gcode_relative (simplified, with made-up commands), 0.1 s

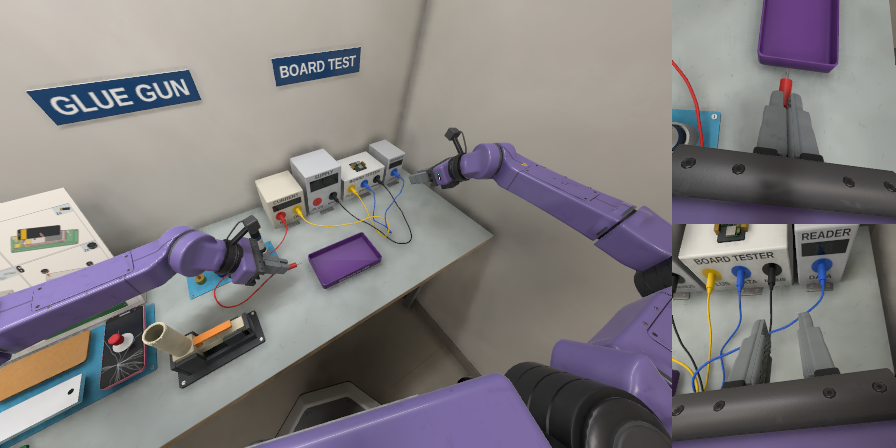R 623 -392 918, 69 32 -64, 42 -91 1, 30. L 441 46 853, 14 -68 -72, -98 -20 0, 5. Base. Head -13 48. Camera 127 -18 1333, 65 -15 -74, -23 -97 0

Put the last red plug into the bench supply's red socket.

T2 G91 G1 X8.8 Y-8.6 Z-0.7 A0.0 B-0.3 C4.1 S0.0
